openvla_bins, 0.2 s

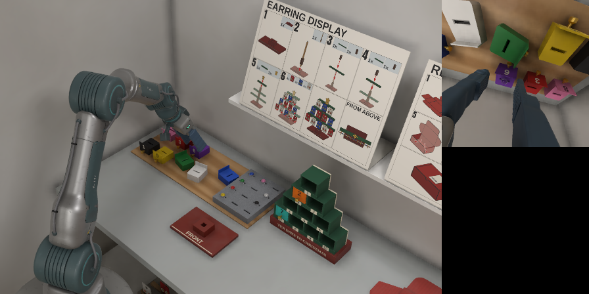R -104 -25 1983, 31 50 81, -72 -43 54, 49. Base. Camera 1277, 0 -78 -62

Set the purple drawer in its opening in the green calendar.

128 136 135 128 128 128 139 128 128 128
